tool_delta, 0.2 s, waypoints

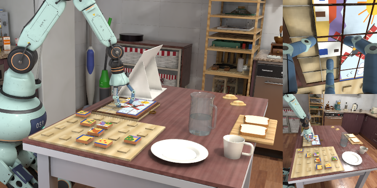R -74 493 1665, 17 99 1, 58 -9 -81, 61, tips 0 -40 146, 35 19 146, -31 18 146. Base. Camera 527, 1 26 97, 100 -4 0

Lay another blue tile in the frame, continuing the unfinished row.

R500500500500500500504t500499500i501501500m497501501
